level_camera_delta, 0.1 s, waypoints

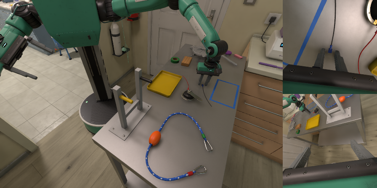R -392 257 446, 80 60 2, -30 43 -85, 110. L 348 493 593, -1 100 0, -97 -1 23, 26. Camera 505, -2 70 72, 100 2 0

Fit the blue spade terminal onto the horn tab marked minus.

R500500500500500500500 L500500500500501500474
